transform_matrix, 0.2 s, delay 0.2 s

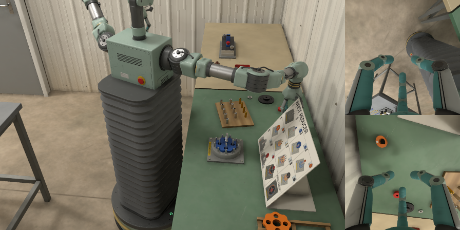R 313 -691 958, 0 1 -100, -12 99 1, 41, tips 0 -29 147, 25 14 147, -25 14 146. L 355 250 1196, 0 0 -100, 22 -97 0, 45, tips 0 31 147, 27 -15 147, -27 -15 147. Base. Camera -1162 -959 1965, 67 45 -59, 53 -85 -4
right matrix: -0.992 -0.124 0.000 0.313 -0.124 0.992 0.009 -0.691 -0.002 0.009 -1.000 0.958; gripper: 0.041; thumb: 0.000 -0.029 0.147; index: 0.025 0.014 0.147; middle: -0.025 0.014 0.146
left matrix: 0.974 0.225 0.002 0.355 0.225 -0.974 -0.001 0.250 0.002 0.002 -1.000 1.196; gripper: 0.045; thumb: 0.000 0.031 0.147; index: 0.027 -0.015 0.147; middle: -0.027 -0.015 0.147
base: 0.000 0.000 0.000

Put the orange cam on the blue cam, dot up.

right matrix: -0.924 0.382 0.003 0.314 0.382 0.924 0.000 -0.751 -0.003 0.001 -1.000 0.948; gripper: 0.042; index: 0.025 0.015 0.147
left matrix: 0.974 0.225 0.001 0.355 0.225 -0.974 -0.001 0.250 0.001 0.001 -1.000 1.196; index: 0.027 -0.016 0.147
